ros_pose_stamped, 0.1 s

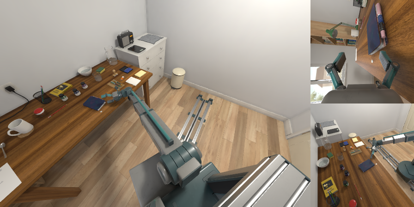R 782 235 70, 21 96 -16, 17 -20 -97, 90. Base. Camera 22 133 771, 55 -30 -77, -48 -88 0
pose: {position: {x: 0.7817, y: 0.2352, z: 0.0697}, orientation: {x: -0.762, y: 0.002, z: -0.135, w: 0.633}}
gripper: {position: 0.0898}
base: {forward: 0.0000, left: 0.0000, turn_left: 0.000}

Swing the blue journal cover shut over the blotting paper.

pose: {position: {x: 0.7762, y: 0.2314, z: 0.0797}, orientation: {x: -0.774, y: -0.012, z: -0.142, w: 0.617}}
gripper: {position: 0.0958}
base: {forward: 0.0000, left: 0.0001, turn_left: 0.000}
